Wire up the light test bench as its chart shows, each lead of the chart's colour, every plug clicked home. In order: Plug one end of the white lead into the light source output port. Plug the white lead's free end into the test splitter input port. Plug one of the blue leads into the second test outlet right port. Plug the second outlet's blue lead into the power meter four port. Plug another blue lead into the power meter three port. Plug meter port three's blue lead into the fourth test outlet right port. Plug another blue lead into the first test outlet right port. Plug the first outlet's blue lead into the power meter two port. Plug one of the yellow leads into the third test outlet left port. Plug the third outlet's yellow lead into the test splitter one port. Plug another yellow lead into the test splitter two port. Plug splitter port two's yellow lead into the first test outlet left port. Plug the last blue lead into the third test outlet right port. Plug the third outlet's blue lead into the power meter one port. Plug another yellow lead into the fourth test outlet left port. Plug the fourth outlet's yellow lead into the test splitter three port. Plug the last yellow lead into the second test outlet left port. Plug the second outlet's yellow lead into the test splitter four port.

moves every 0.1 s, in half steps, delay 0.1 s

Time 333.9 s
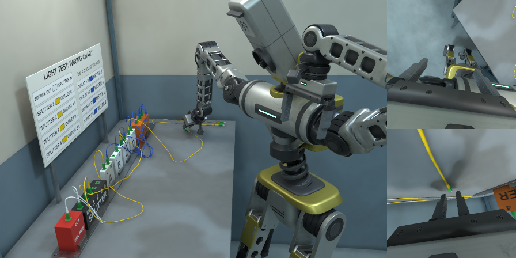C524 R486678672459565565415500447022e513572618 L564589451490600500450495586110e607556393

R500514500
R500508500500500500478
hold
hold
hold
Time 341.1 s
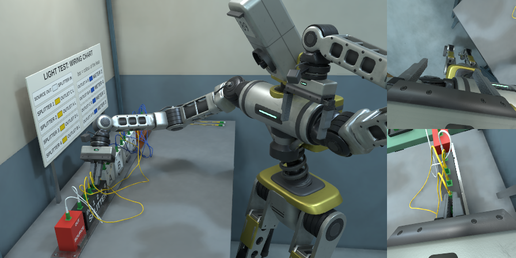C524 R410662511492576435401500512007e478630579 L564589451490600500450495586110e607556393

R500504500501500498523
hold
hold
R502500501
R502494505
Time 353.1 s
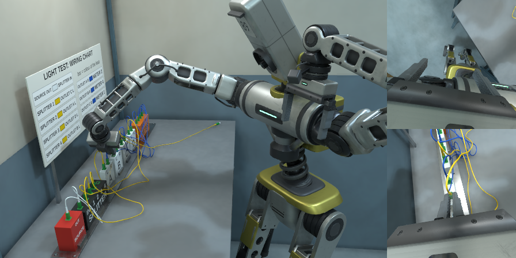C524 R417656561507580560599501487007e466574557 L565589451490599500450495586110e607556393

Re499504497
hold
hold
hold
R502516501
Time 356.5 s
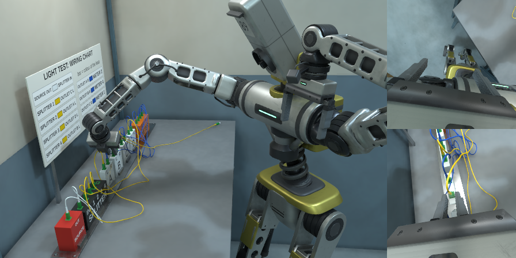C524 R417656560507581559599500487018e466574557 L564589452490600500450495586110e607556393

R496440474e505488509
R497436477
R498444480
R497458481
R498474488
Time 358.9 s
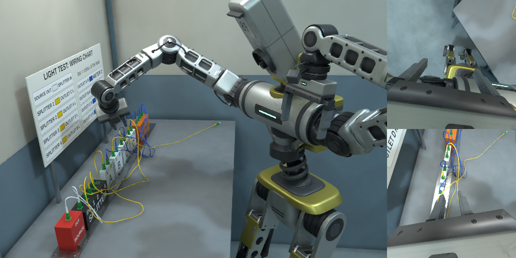C524 R428630566507581558593473526030e476561574 L564589451490600500450495586110e607556393

R552490597486456461500
R553496599485462463500e557528599
R554504597485470463500e559514576
R555512596485476465500e557502555
R552516590486480468500e553492538
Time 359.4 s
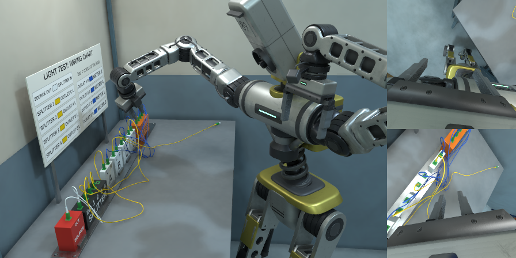C524 R441628590515585551566453558030e491565601 L564589452490600500450495586110e607556393

R552516586487484470500e546494531
R554518587488488473500e543496527
R559524591487488470500e538496523
R562528594486488468500e532496516
R565532596486490468500e525498513
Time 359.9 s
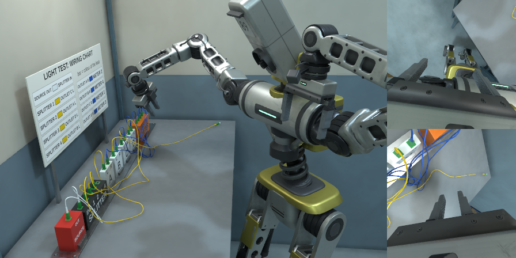C524 R455634613532585542542448574030e503564610 L564589451490600500450495586110e607556393

R568536595483490469500e519502511
R571538594483488469500
R572538590486486468500
R573540588486486468500
R576542587486486468500
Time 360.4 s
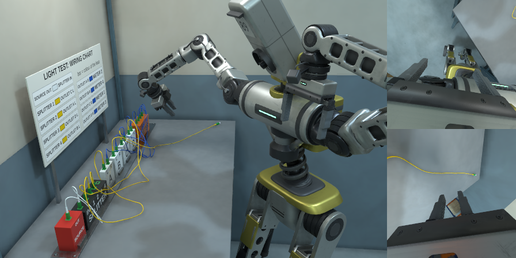C524 R474644638552578534518451586030e508566613 L564589451490600500450495586110e607556393

R578542586485482469500
R579540584487480470500
R580540582487478470500
R581540581485474469500
R582540581484470471500
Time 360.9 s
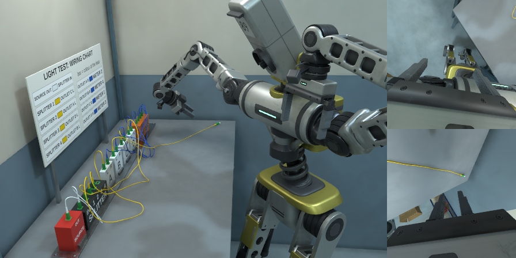C524 R498656663569564534487464593030e506573615 L564589451490600500450495586110e607556393

R583540580483466473500
R585538576481460474500
R580534572479456478500
R573532564477454482500
R560530552480460487500
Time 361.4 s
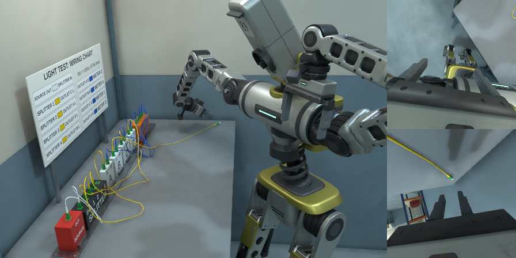C524 R520666684568555548450488586030e505580616 L564589451490600500450495586110e607556393

R543524536483470493500
R525518522490482498500
R513514510496492500500
R505510504498496499500
hold
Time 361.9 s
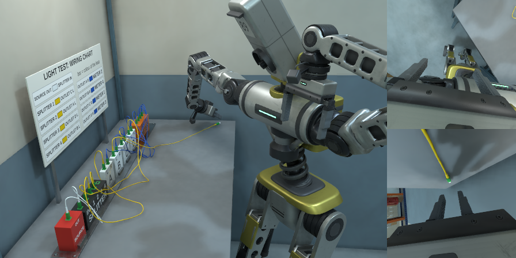C524 R529671691561557555434500575030e505583617 L564589451490600500450495586110e607556393

hold
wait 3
R498510499
R498520499500502500492
R498530499
R498532499
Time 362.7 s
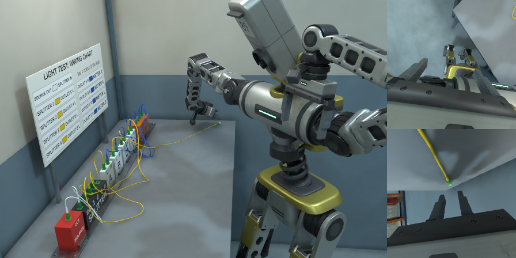C524 R528673691561557555434500575022e504586617 L564589451490600500450495586110e607556393

R498528499
R500522500
R500516500
R500510500499500502478
hold
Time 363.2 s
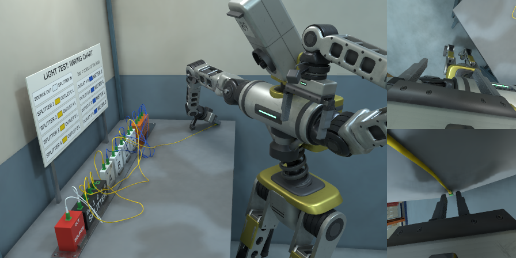C524 R528680691562557554434500575022e502592617 L564589451490600500450495586110e607556393

R500500500500500500500
hold
R500496500
R500484500
R497470497501500498500
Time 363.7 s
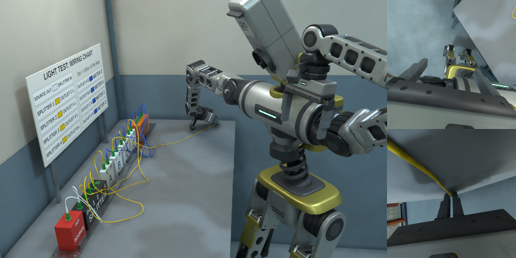C524 R528680691561557554434500575007e502592617 L564589451490600500450495586110e607556393

R484456478507500490500
R466448457514500482500
R449444437519496482500
R438446423518492488500
R431448413516490498500
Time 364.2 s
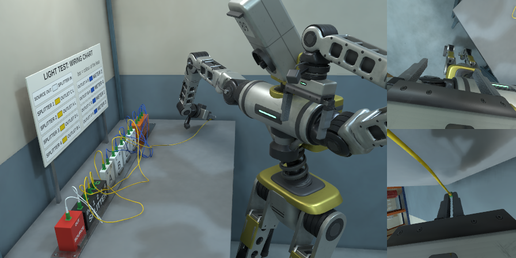C524 R520667680566545561432499574007e504582616 L564589451490600500450495586110e607556393

R430452409510488507500
R432454405503486514500
R432454405497484516500
R432456405494482519500
R433460403492482523500
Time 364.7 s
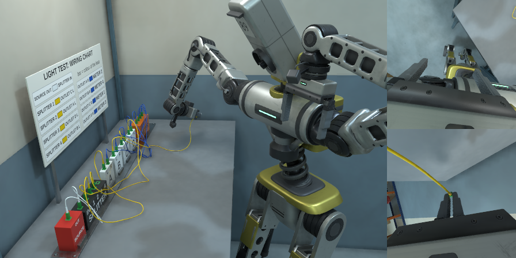C524 R501654656552548571424489564007e508567613 L564589451490600500450495586110e607556393

R434460402489482526500
R434462402485480524500e531472498
R434462402483478525500e530482500
R435464402481478524500
R436466400479478524500
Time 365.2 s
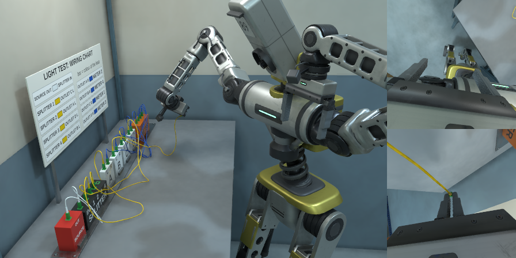C524 R483644630525565572417476550007e515558612 L564589451490600500450495586110e607556393

R436468400476476525500
R436470400476474525500
R436472400474474524500
R438474401473472521500
R438476401472472520500
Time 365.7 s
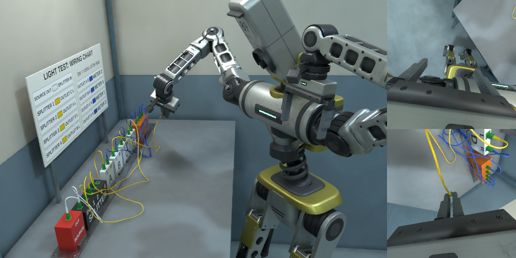C524 R466635603493581558413466536007e519559613 L564589451490600500450495586110e607556393

R439478399470470520500
R439478399468470519500
R439480399467470516500
R439484399466470514500
R439490399466470514500
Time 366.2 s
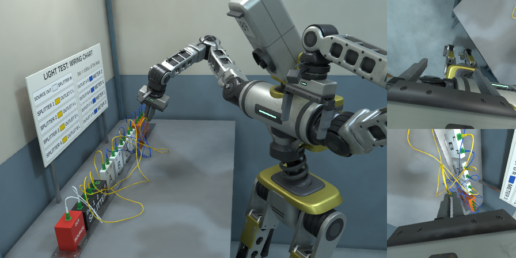C524 R449629577467590528411460522007e514567616 L564589451490600500450495586110e607556393

R441492400465470511500
R441496400464468508500
R441500400463470506500
R443508401462472503500
R444516404461474499500
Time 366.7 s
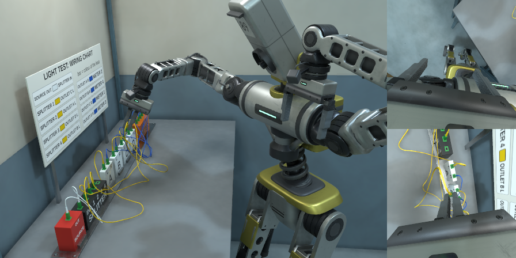C524 R433628550458590487409459511007e501585615 L564589451490600500450495586110e607556393

R443526406462476492500e437610449
R445536406462480486500e441602435
R449548412465488476500
R454564426469496467500
R459576443477504464500
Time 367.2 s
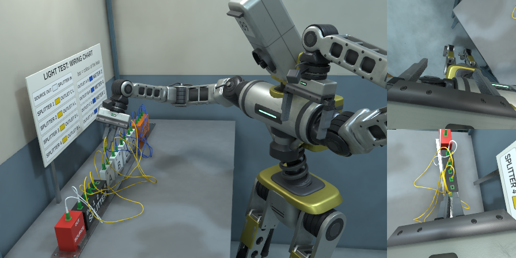C524 R418637526476583450403476507007e484613600 L564589451490599500450495586110e607556393

R468582464486508466500
R476570485493508475500
R484554502497506486500
R491532507501502494500
R496518505
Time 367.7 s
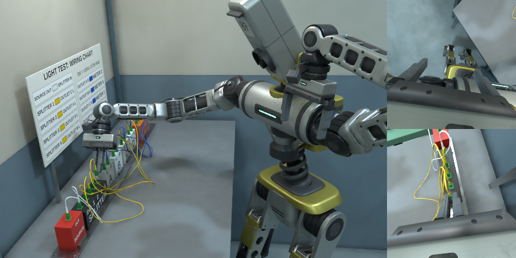C524 R411654519492582443401499513007e478624585 L564589451490600500450495586110e607556393

hold
R499502502
hold
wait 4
R503506499
R503512497
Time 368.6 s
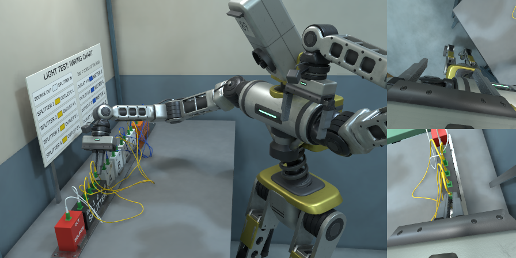C524 R411657520493582443401500513007e477625584 L564589451490600500450495586110e607556393

R503514497
R501512498
R501512498
R500514500
R500520500
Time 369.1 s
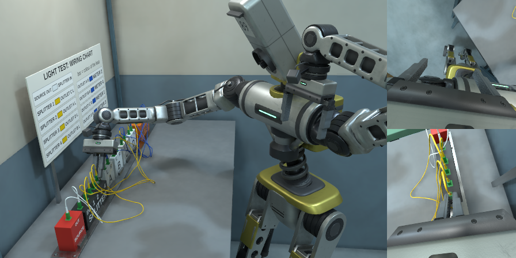C524 R411660519493582443401500513007e478626584 L564589451490600500450495586110e607556393

R500526500
R500530500
R500532500
hold
R500524500
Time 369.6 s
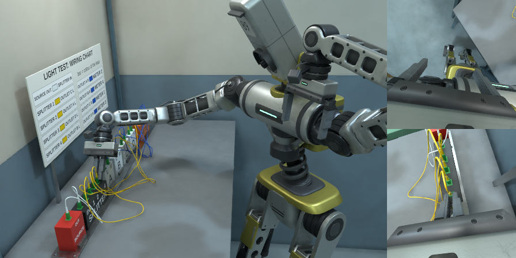C524 R411662519492581442401499513008e479627584 L565589451490599500450495586110e607556393

hold
R500522500
R500514500
R500506500
R500504500
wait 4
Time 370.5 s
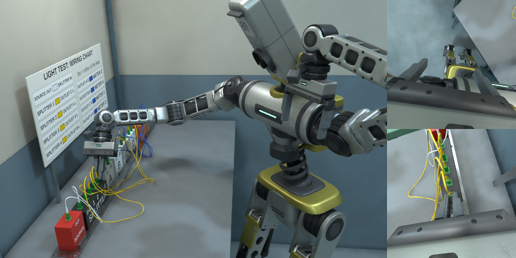C524 R411662519493582443401500513007e479627584 L564589451490600500450495586110e607556393

R500504500500500500523
hold
hold
hold
R500494504
R500480509
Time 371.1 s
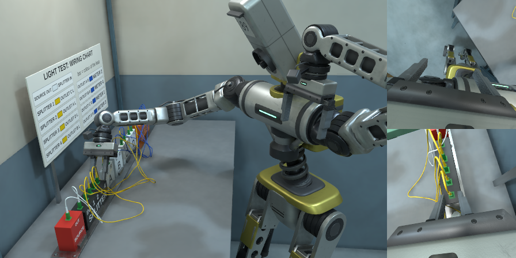C524 R411662519493582443401500513030e479627584 L564589451490600500450495586110e607556393

R502456520
R505428535
R511414529498508506500
R525414502495520517500
R543428471499524523500
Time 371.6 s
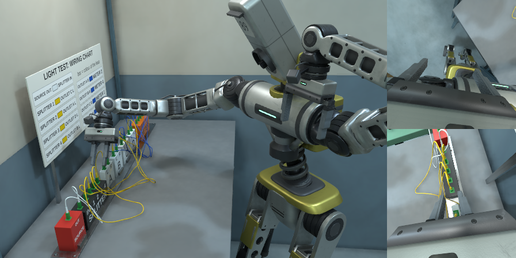C524 R413648525490581443401498515030e480622590 L564589451490600500450495586110e607556393

R561448450505522524500
R572472435513520521500
R577498427518518514500
R580516421518516510500
R580530421514518508500
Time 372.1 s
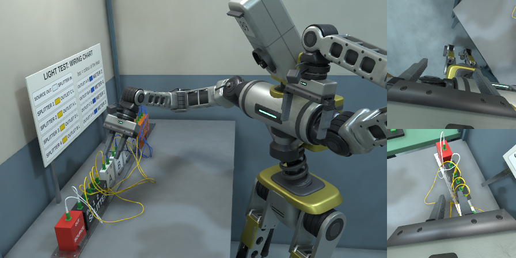C524 R429637512463581454408477533030e483619596 L564589451490600500450495586110e607556393

R576536426506522511500
R567534435494528513500
R551524452488528512500
R533514469487522510500
R519508482488514508500
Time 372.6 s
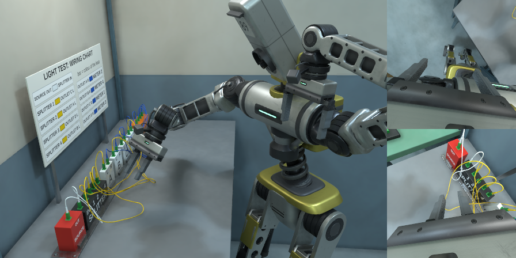C524 R447645494446577465421467551030e478631579 L564589451490600500450495586110e607556393

R509504489
R505502493497502501500
hold
hold
hold
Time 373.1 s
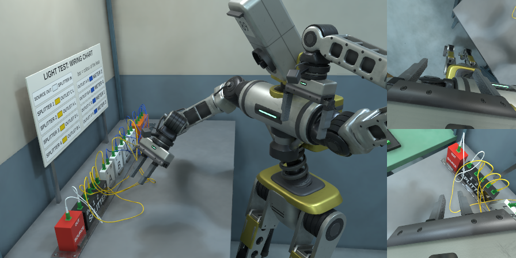C524 R450646491441573465426468558030e479635576 L564589451490600500450495586110e607556393

hold
hold
hold
hold
hold
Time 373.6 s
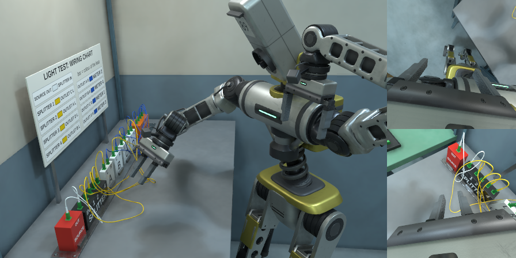C524 R450646491441573465425468558030e479635576 L564589451490600500450495586110e607556393

hold
